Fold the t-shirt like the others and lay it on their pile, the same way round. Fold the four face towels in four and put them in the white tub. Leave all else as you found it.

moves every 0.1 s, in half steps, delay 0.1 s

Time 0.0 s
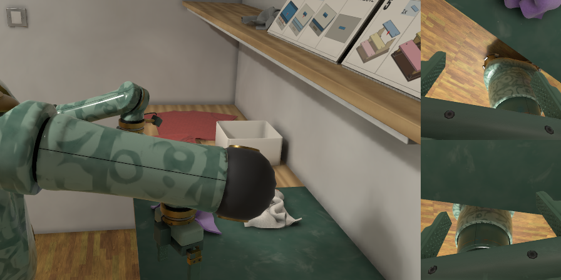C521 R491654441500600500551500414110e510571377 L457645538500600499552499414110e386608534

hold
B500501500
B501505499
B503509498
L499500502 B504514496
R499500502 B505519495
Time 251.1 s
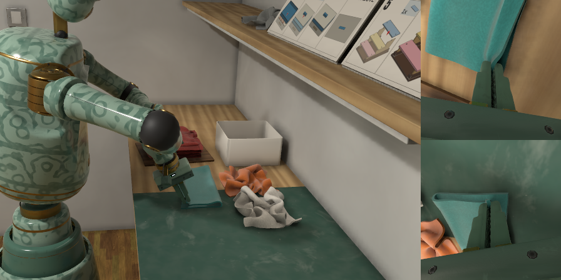C521 R495678566541590514411542486003e478595494 L486678628543590500411542483002e432628694

hold
hold
R501500498500500500510 L499498502502500501510
hold
L500500500
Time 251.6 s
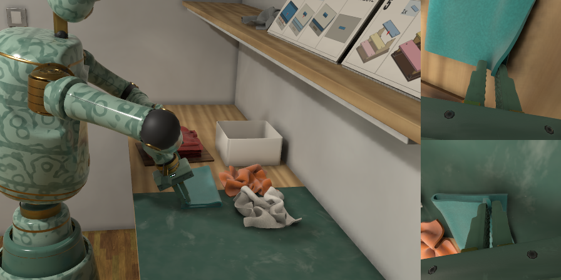C521 R495678565540590514410542486013e478595493 L486678628543590501411542484012e433628694

hold
R498498501500500500509 L498500499500500500509
R494502500e505488510 L496502499
R492504498e511474518 L491504502
R487502496e517456528 L485502502
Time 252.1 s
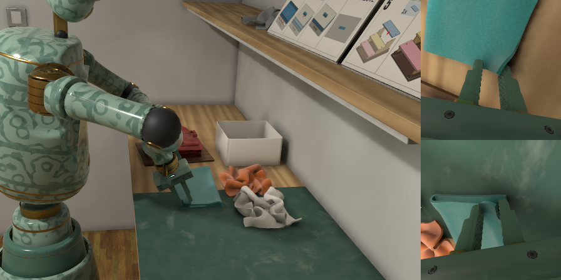C521 R494679565541590514411542486022e479592495 L485679628543591501411542484021e432629694

R481500492e519442539 L480500502
R478498496e525420564 L480498504
R480496490499500502500e520412579 L480496504
R488490486498500501500e509430553 L482490503
R491486489e501462519 L487486502
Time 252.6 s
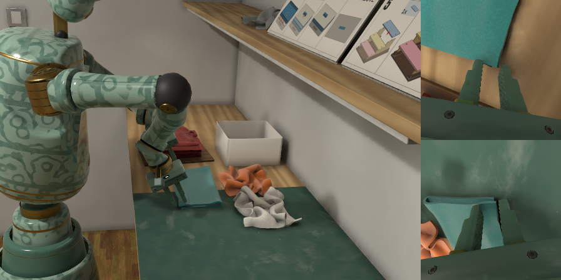C521 R490678563541590514411542485022e483574509 L480678629543590501411542484021e430629696

R493484494497496503500e496480499 L494482500499498502500
R497480497494490507503e493478494 L496478499501496504503
R501474496489486509500e492462498 L498472501500496508500
R504468495486482511500e489454501 L496466501501494511500e518486495
R504464495486478512500e489450503 L496462501500494513500
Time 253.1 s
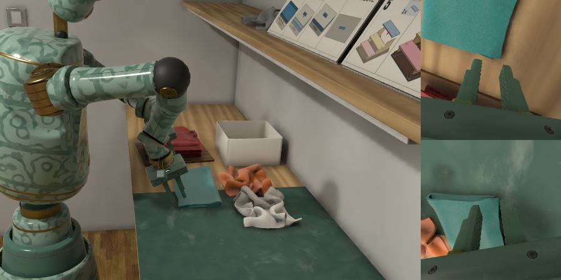C521 R490672561534593511410536474025e481566509 L479671629538593502409538481024e433626696

R504466495485476514505e486452504 L496460501502492515500e518488497
R506472495483474514500e489460509 L496464501502492515500e529470494
R507478498484474512500e493472510 L494468500500492513503
R506488500489472509500 L495472503499490510500
R508496502494470507500 L497476503498486508503
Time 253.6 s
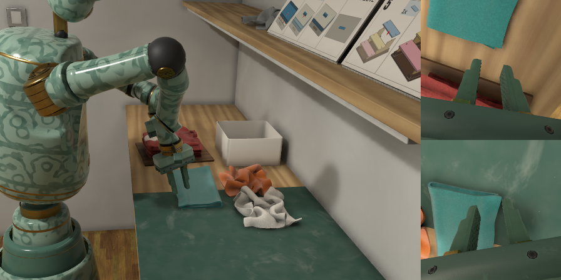C521 R491665561522598505417521449030e479556511 L478662630527596505407527474027e439619695

R508500502496468505500e499502496 L497478503498484508500
R510498503499468504503e499514481 L495478503498484506500
R510500503501468502500e499516475 L497478503496484505500
R511500503499468502500e500514479 L496480505496484505503
R511500505499468502500e500516479 L496480507496484505500
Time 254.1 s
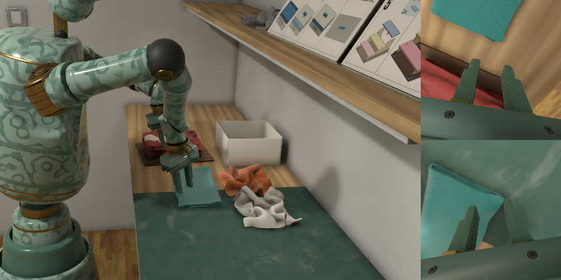C521 R494665562516598509435517426033e479559507 L477657631521598505411521459032e442613696

R511500505499468502500e501522477 L495482509497486503500
R511500505499468502500e502522480 L495482509497484503500
R513500506499466502503e501522482 L495480509496484505503
R513502506501466502500e502520488 L495482511496484505500
R515502507499468502500e502524486 L495486511496484505500
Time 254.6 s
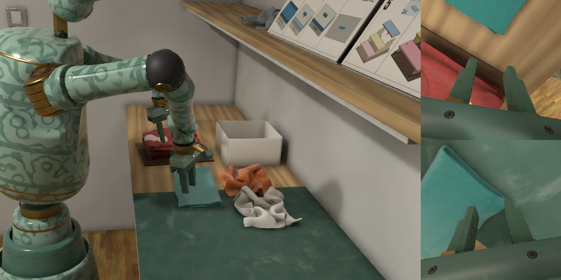C521 R497666563511599512460516410036e479564502 L476652633516599505417516446035e442608698

R513502506499468502500e502526486 L494486513496484505500
R513504506499468502500e503526490 L494488513496484505503
R514504508499468502500e503528490 L496488513497484503500
R514504508499468502500e505530497 L495490515497484503500
R516506509499468502503e506528502 L493490517496484505500
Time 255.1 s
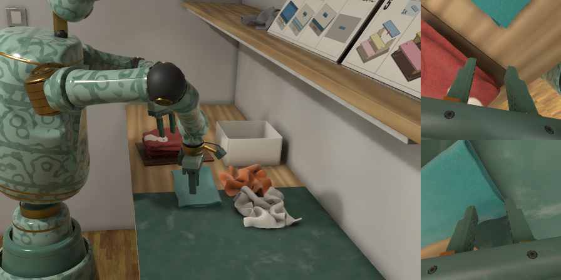C521 R501667565504599514487514402036e480572500 L475649637511599504426511434038e440604701

R516506509499468502500e504526499 L493492515496486505503
R514506508499468502500 L495494515497486503500
R514506508499472502500 L495496515497486503500
R512504510499478502500 L494496513497488503500
R507504506500484500500 L495498509499492504500
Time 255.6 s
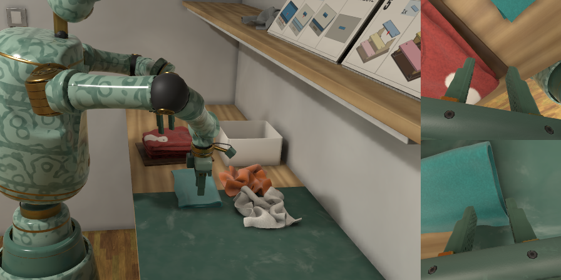C521 R505669568498599514513514402039e482576503 L473648641507600502435506425041e438602705

R503502503500490500500 L497500503499496502500
L499500502
R500498500
hold
hold
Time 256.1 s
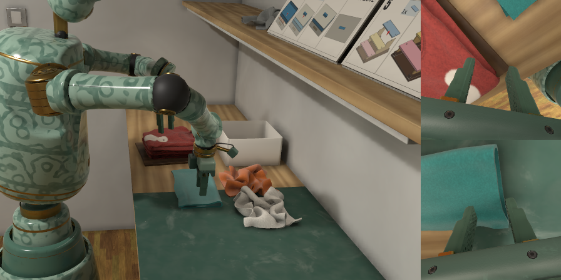C521 R506669568498599513518514403039e482577504 L473648642506600502436505423041e437602705

hold
L499500498
R499500498
hold
hold
hold
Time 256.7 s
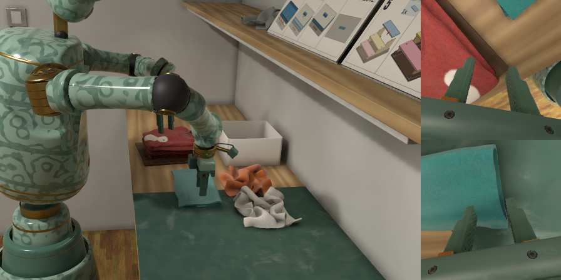C521 R506669568498599513518514403039e482577503 L473648641506600502436505424041e437602705

R498498499
R494498498 B502500500
R490498497 B504501500
R489500497 B506501500
R483500495 B508501500
R480498492 B510502500
R476500491 B512502500
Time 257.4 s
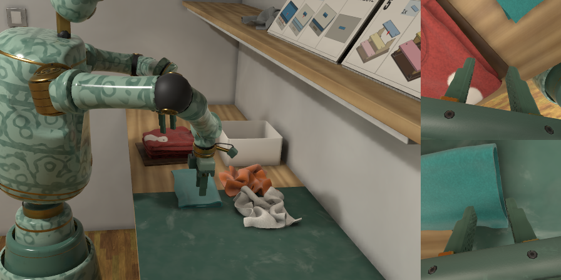C521 R505669568498599513518514403039e485576502 L476648642506600502436505424041e441602706

R475500492 B513502500
R474500490 B514502500
R470498489 B515503500
R469498491 B516503501
R469498491 B516503501
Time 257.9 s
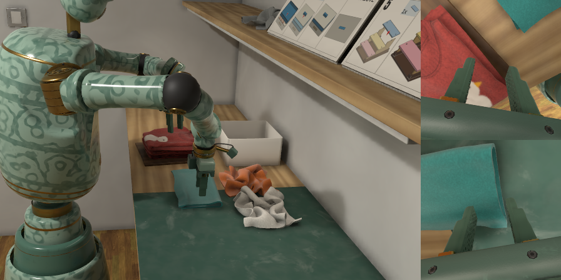C521 R505669567498599514518514403039e490575501 L483648645506600502436505424041e448602709

R470500489500502500500 B516502500
R468500488 B515502500
R472500489 B514503500
R473498492 B513503500
R475498492 B513502500
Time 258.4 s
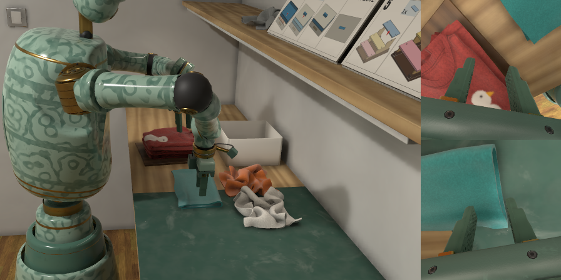C521 R506669568498599514517514402039e496574500 L491648648506600502436505423041e455602711

R480500492 B511501500
R485500493 B509501500
R487498496 B506501500
R490498497 B504501500
B503501500
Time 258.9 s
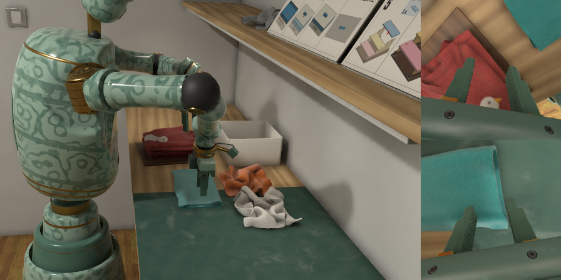C521 R506669568498599513517514402039e499574500 L495648649506600502436505423041e459602713

R496500499
hold
hold
hold
hold
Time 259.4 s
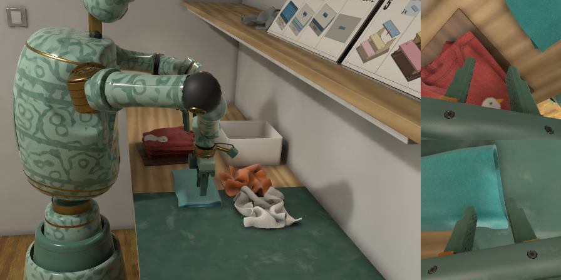C521 R506669568498599513517514402039e500574500 L496648650506600502436505423041e460602713

R500504500 L494498513500496500500
R498508499e501516498 L488496526499492502500
R496512499500502500500e498524491 L483496541499488502500
R496516499e498526491 L481496551499484504500
R498518499500504500500e499528496 L476494558499482504500
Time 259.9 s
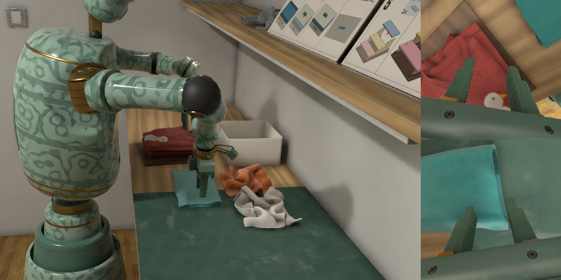C521 R506671568498599513516514402039e500578499 L493647656505600502441504419041e453600719

R498522501e501526496 L475494561499480504500
R498522501e501524498 L477494564499480504500
R496522499500502500500e499524496 L476494566499480504500
R496518499500504500500 L475494561499480504500
R496518499 L478496554499482504500
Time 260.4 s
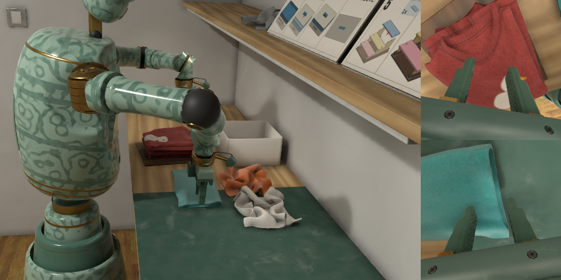C521 R505677567498599513514513402039e500585499 L487646673502600501457501410041e437597727

R498514499501502498500 L483496543499486502500
R498512499 L488496534499490502500
L492496519
hold
hold
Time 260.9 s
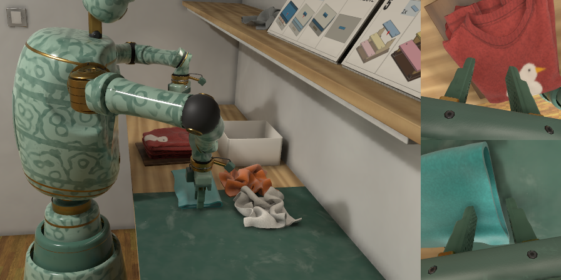C521 R505680567499599513512513402039e500587499 L484645681500600500465500406041e430595730

hold
hold
hold
R502498501
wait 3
R498502499
R498504499
